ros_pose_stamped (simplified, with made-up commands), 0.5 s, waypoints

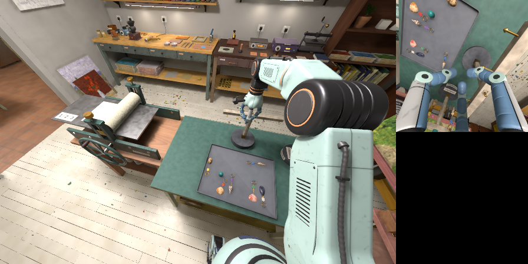R 587 97 277, -10 -4 -99, 99 -12 -9, 22, tips 0 -20 145, 16 9 144, -17 10 144. Base. Camera 42 229 767, 62 16 -77, 24 -97 0
pose: {position: {x: 0.5873, y: 0.0973, z: 0.2771}, orientation: {x: -0.746, y: -0.664, z: 0.051, w: 0.017}}
gripper: {position: 0.0222}
thumb: {thumb_x: 0.0000, thumb_y: -0.0199, thumb_z: 0.1446}
index: {index_x: 0.0160, index_y: 0.0091, index_z: 0.1442}
middle: {middle_x: -0.0165, middle_y: 0.0095, middle_z: 0.1438}
base: {forward: 0.0000, left: 0.0000, turn_left: 0.000}

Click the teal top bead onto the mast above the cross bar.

pose: {position: {x: 0.4463, y: 0.1509, z: 0.1546}, orientation: {x: -0.802, y: -0.596, z: 0.039, w: 0.005}}
gripper: {position: 0.0358}
thumb: {thumb_x: 0.0000, thumb_y: -0.0259, thumb_z: 0.1468}
index: {index_x: 0.0225, index_y: 0.0129, index_z: 0.1465}
middle: {middle_x: -0.0225, middle_y: 0.0132, middle_z: 0.1462}
